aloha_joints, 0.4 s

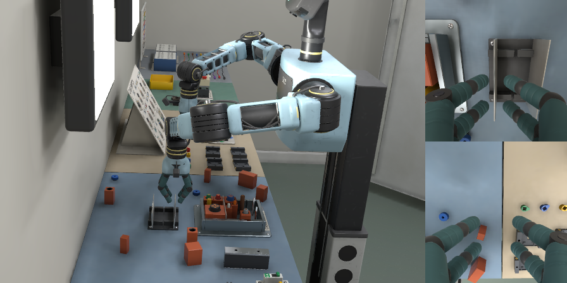R joints 110 80 -122 124 -94 78 -47, 379 -322 1051, 0 0 -100, 0 -100 0, 37, tips 19 -27 131, 19 27 131, -19 27 131, -19 -27 131. L joints 86 14 -111 92 -96 69 80, 418 1 963, 0 0 -100, 100 0 0, 17, tips 18 17 131, 19 -16 131, -19 -17 131, -19 17 131. Torso joints 841. Base. Camera 436 1490 1722, -8 -93 -36, -100 6 6
[1.494, 0.236, -1.934, 1.609, -1.667, 1.197, 1.402, 0.15, 0.018, 0.017, 0.131, 0.019, -0.016, 0.131, -0.019, -0.017, 0.131, -0.019, 0.017, 0.131, 1.914, 1.403, -2.126, 2.163, -1.647, 1.361, -0.815, 0.33, 0.019, -0.027, 0.131, 0.019, 0.027, 0.131, -0.019, 0.027, 0.131, -0.019, -0.027, 0.131, 0.841, 0.000, 0.000, 0.000]

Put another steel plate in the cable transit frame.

[1.441, 0.220, -1.967, 1.569, -1.710, 1.151, 1.401, 0.13, 0.018, 0.014, 0.131, 0.019, -0.014, 0.131, -0.019, -0.015, 0.131, -0.019, 0.014, 0.131, 1.914, 1.403, -2.126, 2.162, -1.647, 1.361, -0.815, 0.33, 0.019, -0.027, 0.131, 0.019, 0.027, 0.131, -0.019, 0.026, 0.131, -0.019, -0.027, 0.130, 0.841, 0.000, 0.000, 0.000]
